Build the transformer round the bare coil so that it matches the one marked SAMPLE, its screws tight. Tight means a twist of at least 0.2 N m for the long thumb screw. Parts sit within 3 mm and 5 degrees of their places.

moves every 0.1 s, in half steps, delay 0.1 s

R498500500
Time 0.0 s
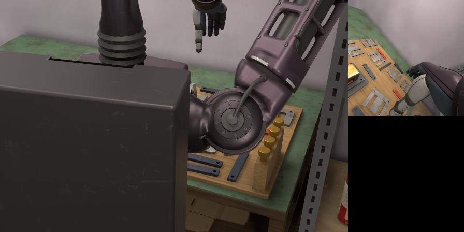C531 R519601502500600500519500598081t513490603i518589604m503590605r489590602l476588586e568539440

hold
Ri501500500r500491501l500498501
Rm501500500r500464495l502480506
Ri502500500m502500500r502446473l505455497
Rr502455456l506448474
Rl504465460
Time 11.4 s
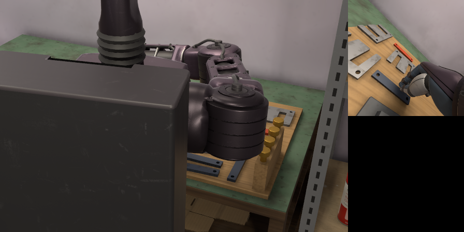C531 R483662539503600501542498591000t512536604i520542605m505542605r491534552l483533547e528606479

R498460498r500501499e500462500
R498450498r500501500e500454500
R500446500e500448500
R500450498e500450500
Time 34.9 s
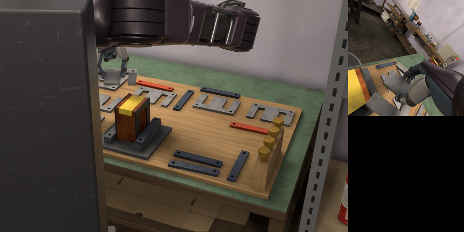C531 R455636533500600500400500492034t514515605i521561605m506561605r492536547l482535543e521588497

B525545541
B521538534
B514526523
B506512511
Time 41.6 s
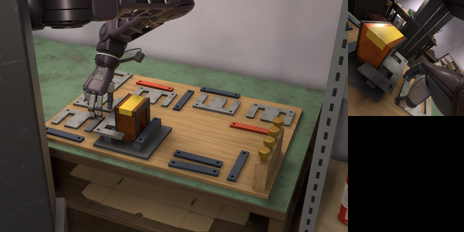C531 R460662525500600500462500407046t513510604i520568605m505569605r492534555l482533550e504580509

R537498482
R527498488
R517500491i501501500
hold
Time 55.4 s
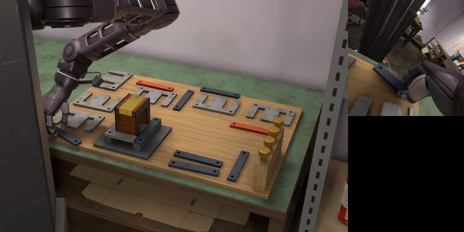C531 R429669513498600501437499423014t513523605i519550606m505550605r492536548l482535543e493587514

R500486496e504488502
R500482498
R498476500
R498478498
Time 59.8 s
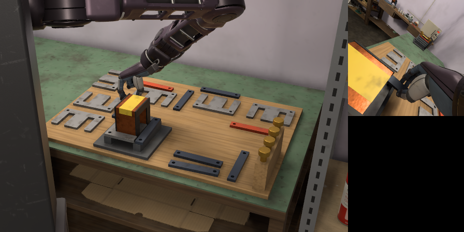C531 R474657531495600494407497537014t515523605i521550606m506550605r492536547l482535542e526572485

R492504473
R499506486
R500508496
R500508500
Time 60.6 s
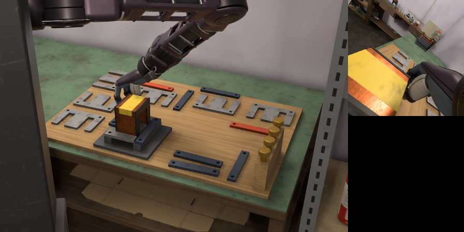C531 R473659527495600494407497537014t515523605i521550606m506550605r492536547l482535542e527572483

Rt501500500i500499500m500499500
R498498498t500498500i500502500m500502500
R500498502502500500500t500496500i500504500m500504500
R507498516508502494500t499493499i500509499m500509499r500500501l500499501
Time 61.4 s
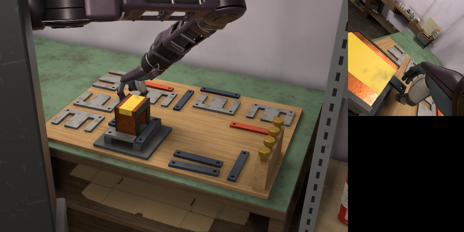C531 R477659535499600500407499538031t513516604i520560605m506560605r492536550l482534545e526572484

R516500527r500500503
R526504505r500500502
R531508488t499501500
R519506481l500500501
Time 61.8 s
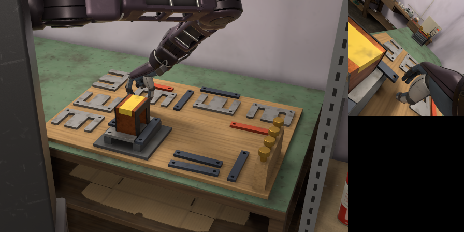C531 R483660539499600500407500538029t513518605i520559605m506560605r492535554l482532549e525574485

R499502482r500499501
R487500475
R484498467
R484498463
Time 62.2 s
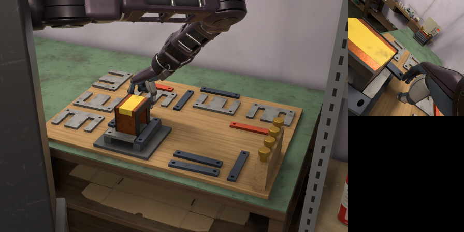C531 R482660534500600500407500538028t512519605i520559605m506560605r492534555l482532550e527573482

R486498467
R487498475
R491498485
hold
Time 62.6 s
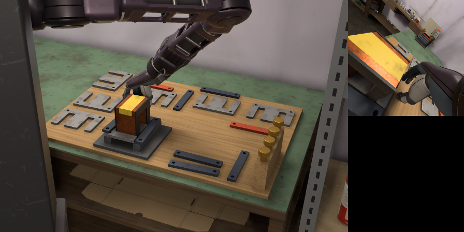C531 R480660529500600500407499538028t512519605i520559605m506560605r492534555l482532550e528572480

hold
R502494508
R505488518
R507470524
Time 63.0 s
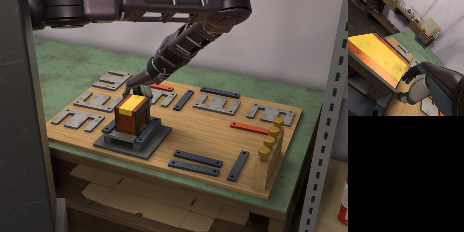C531 R481659530499600500407499538028t512519605i520559605m506560605r492534555l482532550e528572480

R507458522
R503470512
R498488504
hold
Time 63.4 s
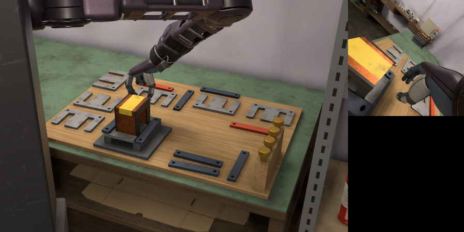C531 R482654533499600500407500538028t512519605i520559605m506560605r492534555l482532550e529570479

hold
hold
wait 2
R502500502500508496500t500491500i500509500m500509500
R506500504498516494500
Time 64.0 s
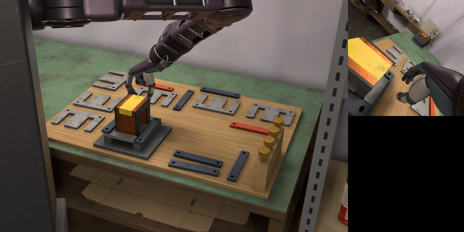C531 R482654533501600500408500540031t512518605i520561605m506561605r492534555l482532550e529570479

R510500505496520492500e502490500
R510500503494524492500e500490504
R510500505494524492500
R512502505494526492500
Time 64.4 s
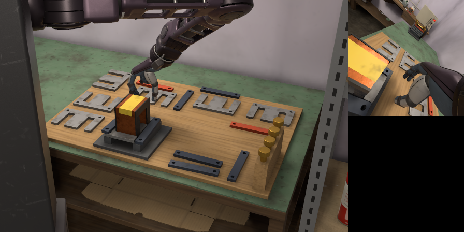C531 R485654535506600496416507554046t512510605i520568605m506569605r492534555l482532550e529568480

R514502507495528490500
R516500507493532490500
R516500509491534489500
R520502509491538489500
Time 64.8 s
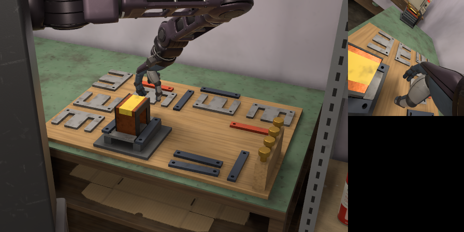C531 R488654536510599490429515569046t512510605i520568605m506569605r492534555l482532550e529568480

R525504513487550489500
R533504516483562489500
R539504518480570491500
R541506518482572493500
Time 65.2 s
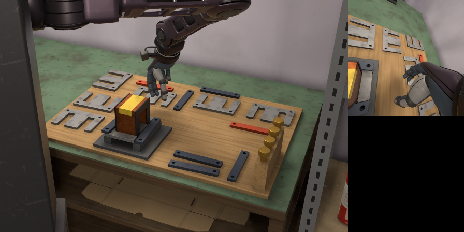C531 R495655538511596474462528588046t512510605i520568605m506569605r492534555l482532550e528568482

R541506516486572497500
R541504516488572499500
R543502514492572500500e493500514
R543502514494574500500e493498514
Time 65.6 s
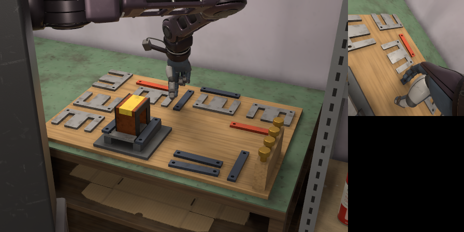C531 R505657542492592462518539591046t512510605i520568605m506569605r492534555l482532550e526569486

R543500514500572500500
R543500512504572498500
R543502511506572494500
R541502510506572492500
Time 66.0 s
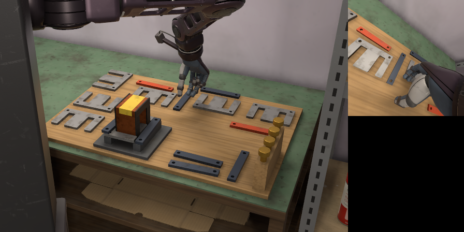C531 R514657545475593473562537569046t512510605i520568605m506569605r492534555l482532550e525569486

R539502512509572488500
R537504512509572484500
R535504512509570480500e482506529
R535504512507570478500
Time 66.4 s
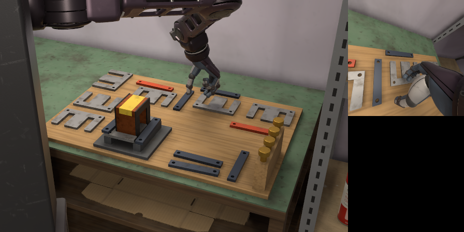C531 R523658549475596492592526529046t512510605i520568605m506569605r492534555l482532550e523571490

R535504512503568474500
R533506512499566474500
R529506514499562476500
R524506509497552478500
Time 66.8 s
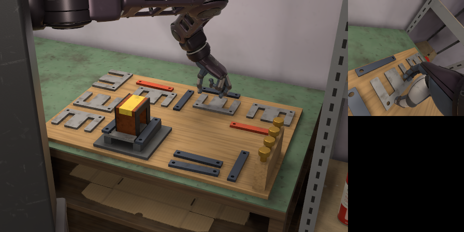C531 R530659552489599501599511487046t512510605i520568605m506569605r492534555l482532550e518573497

R516504507497538484500
R510502505497524490500
hold
R500498498500504498500
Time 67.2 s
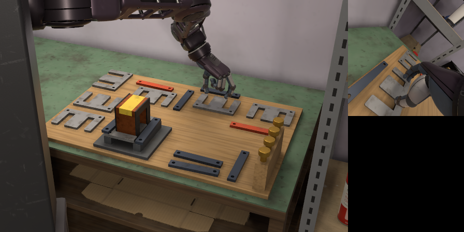C531 R534661553499600500593501463046t512510605i520568605m506569605r492534555l482532550e509579505

hold
hold
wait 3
R498508498
R498520498498498500500
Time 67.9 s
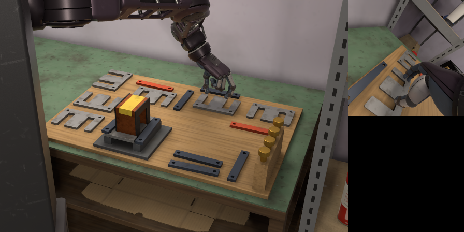C531 R534661553500600501593501462046t512510605i520568605m506569605r492534555l482532550e509579505

R496532498
R496536498
R498528496
R498516498
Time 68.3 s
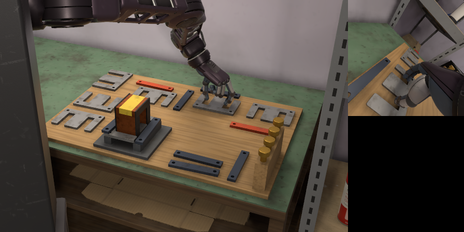C531 R534668553500600500593500463046t512510605i520568605m506569605r492534555l482532550e505584506

R498506498
hold
hold
Rt500505500i500495500m500495500
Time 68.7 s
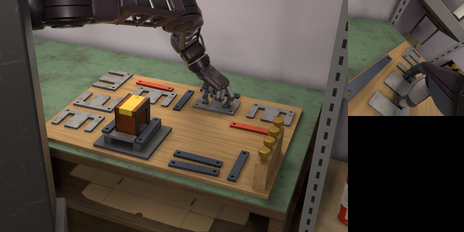C531 R534669553500600500593500463046t513510605i520568605m506569605r492534555l482532550e505585506

hold
hold
Rt500505500i500495500m499500500
Rt500505500i500501500m500501500
Ri500501500
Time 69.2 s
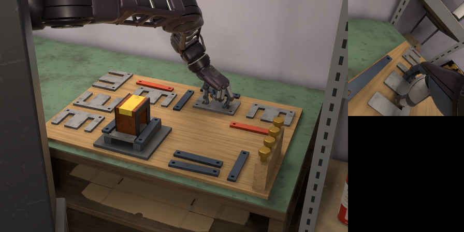C531 R534669553500600500593500463040t513512605i520565605m505565605r492534555l482532550e505585506

Rt500506500
hold
R500500498500500498500t500506499
Rt500507499
hold
Rt500504499i500499500m500499500
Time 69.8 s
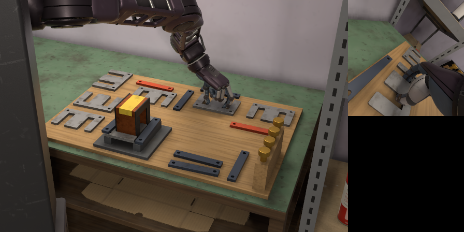C531 R534669553500600500593500463039t512515605i520566605m506566605r492534555l482532550e505585506

Rr500500499l500501499
hold
R498500498
Rr500500499l500500499
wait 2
R498508498t501512498i499495499m500496499
R498516498t502524494i499489498m499489497r500501498l500500499
Rt504536487i499482496m499483495r500500498l501500498
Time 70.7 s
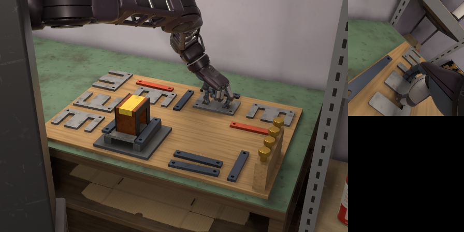C531 R534669553500600501593500463037t512516604i520565605m506565605r492534553l482533548e504586507

R500516496t504537486i499482496m499483495r500500498
Rr500500498l501501498
Rt504538485i498482496m500484495r500500498l500500498
Ri498481496m500483495r500500498
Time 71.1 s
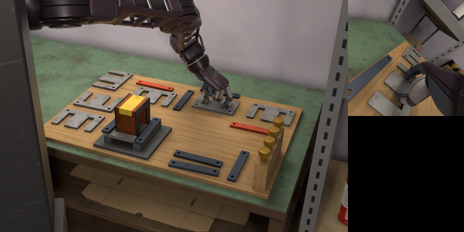C531 R533669553500600501593501463034t513517604i520564605m505563605r492534550l482534545e504586507

R502508498r500500498l500500498
R500500498
R500494498e502488504
R500490498t504539484m499483494r499501499l500501499
R496482496500498500500
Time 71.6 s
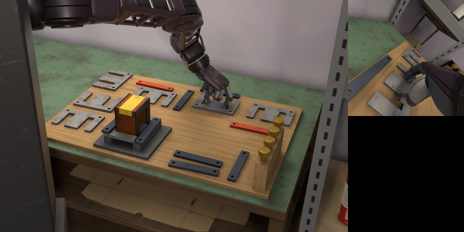C531 R534669553500600500593500463034t513517604i520563605m506563605r492534549l482534544e505585507

R492476492500494500500
R487470477500484500500
R480464461500470500500t504538484i498481495r500501499l500501500
R469466442500454500500
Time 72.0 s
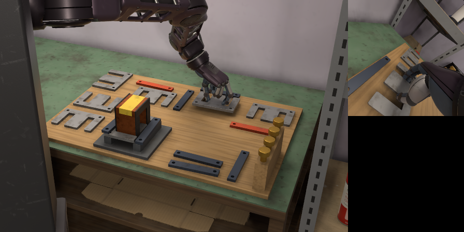C531 R533665551500600500595500468034t513517605i520564605m506564605r491535548l482534543e509580504

R458472429500442500500
R451480419500436500500
R449484417498432502500
R451478417498432502500
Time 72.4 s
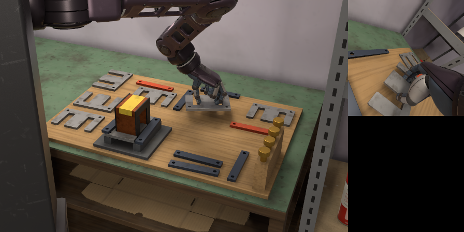C531 R525660537501600500600499508034t512517604i520564605m506564605r491536547l482535543e523571490

R452466421500436502500
R456448429500442502500
R461436438500448500500
R469446448500456500500
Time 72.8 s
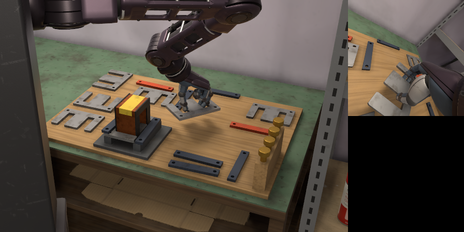C531 R515651520500600500583500556034t512517604i520564605m506564605r491536547l482535543e534566465

R471468454498460500500
R471500454498462500500
R471524454500460500500
R467542454500460500500e502494504
